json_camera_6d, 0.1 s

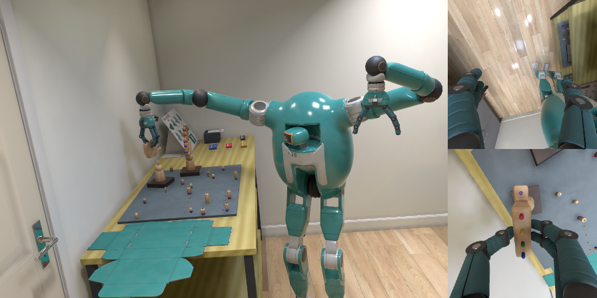R -376 -26 2082, 10 96 27, 87 5 -50, 20, tips 0 -19 145, 12 18 146, -12 18 146. L 562 -69 1503, 10 96 26, -90 -2 44, 126, tips 0 75 145, 12 -74 147, -12 -74 147. Base. Camera 1560, -11 -96 -26
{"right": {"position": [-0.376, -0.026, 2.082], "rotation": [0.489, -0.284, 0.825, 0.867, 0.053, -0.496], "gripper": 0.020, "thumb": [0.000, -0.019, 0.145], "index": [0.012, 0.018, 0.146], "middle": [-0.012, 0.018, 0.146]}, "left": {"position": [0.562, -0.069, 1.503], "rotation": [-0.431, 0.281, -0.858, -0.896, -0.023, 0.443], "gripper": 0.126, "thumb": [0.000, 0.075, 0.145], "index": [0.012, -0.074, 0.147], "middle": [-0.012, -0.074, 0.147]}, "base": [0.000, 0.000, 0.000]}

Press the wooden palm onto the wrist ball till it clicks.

{"right": {"position": [-0.381, -0.026, 2.097], "rotation": [0.354, -0.294, 0.888, 0.930, 0.011, -0.367], "gripper": 0.005, "thumb": [0.000, 0.000, 0.137], "index": [0.012, 0.003, 0.140], "middle": [-0.012, 0.002, 0.141]}, "left": {"position": [0.562, -0.069, 1.503], "rotation": [-0.431, 0.281, -0.858, -0.896, -0.023, 0.443], "gripper": 0.126, "thumb": [0.000, 0.075, 0.145], "index": [0.012, -0.074, 0.147], "middle": [-0.012, -0.074, 0.147]}, "base": [0.000, 0.000, 0.000]}
